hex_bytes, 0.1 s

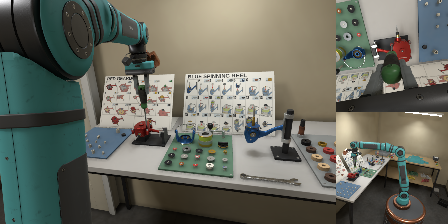R -120 192 828, 0 100 0, -98 0 20, 31. Base. Camera 430, -2 33 94, 100 7 0

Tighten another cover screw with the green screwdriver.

8008008007FE800AA8FFF800800800
